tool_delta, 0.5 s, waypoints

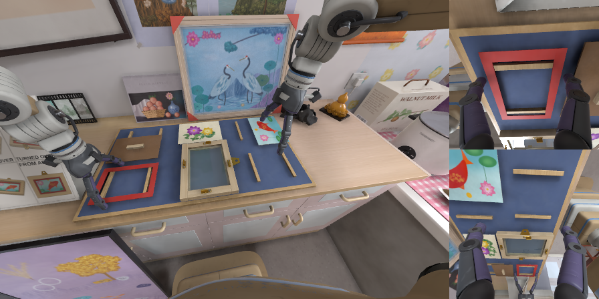R 142 301 350, -18 98 -2, 15 0 -99, 126, tips 0 -76 145, 0 75 146. L -349 414 243, 9 100 1, -15 0 99, 126, tips 0 77 145, 0 -76 145. Base. Head -10 47. Camera 445, 0 73 68, 100 0 0

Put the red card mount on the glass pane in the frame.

R500500500t500500500i500499500 L500500503500500500498t500491501i500505501 B500500500
